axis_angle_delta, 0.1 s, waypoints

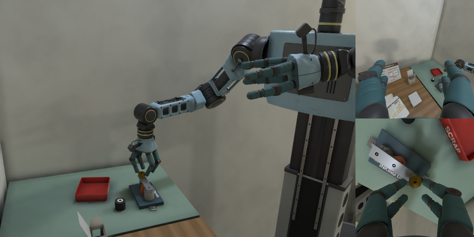R 299 -499 80, 1 0 -100, 19 -98 0, 30, tips 19 -23 131, 19 23 131, -19 23 131, -19 -23 131. L 439 -23 512, 54 -81 -22, -83 -56 3, 112, tips 19 66 131, 19 -66 131, -19 -66 131, -19 66 131. Camera 1020 292 620, -72 -63 -30, -67 74 4

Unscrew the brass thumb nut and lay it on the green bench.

right position: 0.3 1.5 0.0; rotation: 0.00 0.00 -1.00 49.1; gripper: 3.0; thumb: 0.0 0.0 0.0; index: 0.0 0.0 0.0; middle: 0.0 0.0 0.0; ring: 0.0 0.0 0.0
left position: 0.0 0.0 0.0; rotation: -0.13 -0.05 -0.99 0.2
